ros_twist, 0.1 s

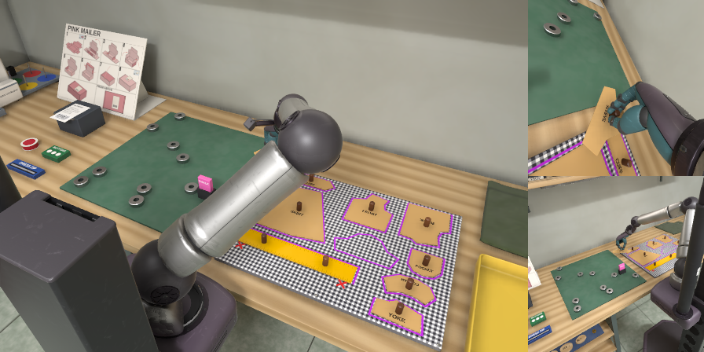R 594 39 82, 0 0 -100, 74 67 0, 3, tips 15 37 124, 24 52 126, 6 58 125, -10 43 56, -22 42 51. Base. Camera -260 -371 746, 70 36 -61, 45 -89 -1

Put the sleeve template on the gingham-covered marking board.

twist: {linear: {x: -0.103, y: -0.275, z: 0.003}, angular: {x: 0.00, y: -0.01, z: 0.57}}
gripper: {position: 0.000}
thumb: {thumb_x: 0.000, thumb_y: 0.000, thumb_z: 0.000}
index: {index_x: 0.000, index_y: 0.000, index_z: 0.000}
middle: {middle_x: 0.000, middle_y: 0.000, middle_z: 0.000}
ring: {ring_x: 0.000, ring_y: 0.000, ring_z: 0.000}
little: {little_x: 0.000, little_y: 0.000, little_z: 0.000}
cmd_vel: {linear: {x: 0.000, y: 0.000}, angular: {z: 0.00}}
